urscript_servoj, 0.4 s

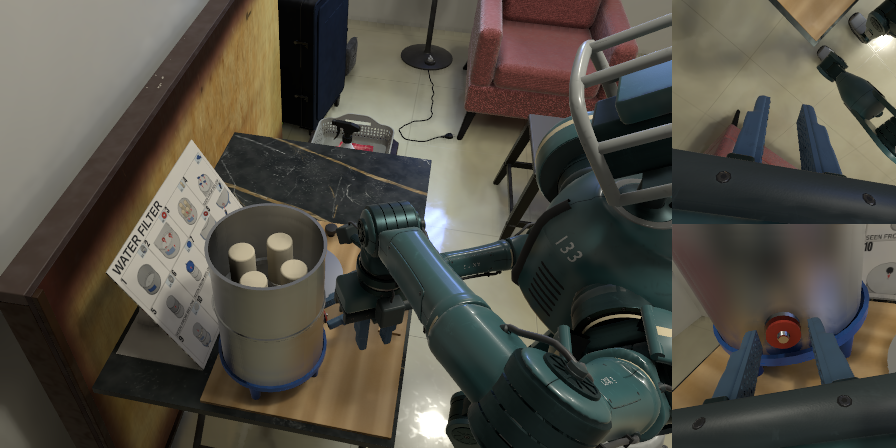R joints -7 19 -24 105 -136 15 -30, 469 -75 861, 80 56 -22, 57 -82 0, 42. L joints 142 39 -125 120 -56 76 4, 360 162 1133, 1 2 -100, -87 -49 -2, 26. Torso joints 444. Base. Camera 333 682 1836, 12 -72 -69, -98 -20 3
servoj([-0.1173, 0.3368, -0.4204, 1.8321, -2.3776, 0.2647, -0.5206]) # right
rq_move(158) # right
servoj([2.4768, 0.6843, -2.1844, 2.0966, -0.9820, 1.3206, 0.0620]) # left
rq_move(195) # left
set_torso([0.444])
set_base([0.000, 0.000, 0.0000])

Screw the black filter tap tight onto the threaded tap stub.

servoj([-0.2001, 0.4012, -0.3972, 1.9091, -2.3596, 0.2505, -0.5201]) # right
servoj([2.4772, 0.6837, -2.1839, 2.0971, -0.9817, 1.3205, 0.0630]) # left
set_base([0.000, 0.000, -0.0001])
